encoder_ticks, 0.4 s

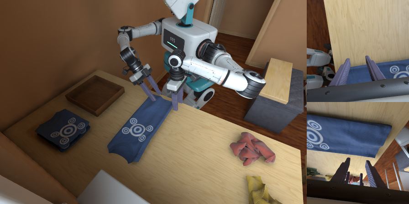R joints 92 0 -87 72 -59 67 -51, 393 204 104, -30 57 -77, -88 -47 0, 50. L joints 106 70 -89 125 -77 107 -5, 332 319 102, -7 12 -99, 88 47 0, 51. Torso joints 204. Base. Camera 738 734 690, -37 -60 -71, -85 53 0
3097,2047,1063,2866,1378,2809,1467,50,3255,2840,1032,3471,1176,3270,1990,51,204,0,0,2048

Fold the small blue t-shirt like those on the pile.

3097,2048,1063,2868,1378,2808,1468,51,3256,2840,1033,3472,1177,3271,1990,51,204,103,0,2048
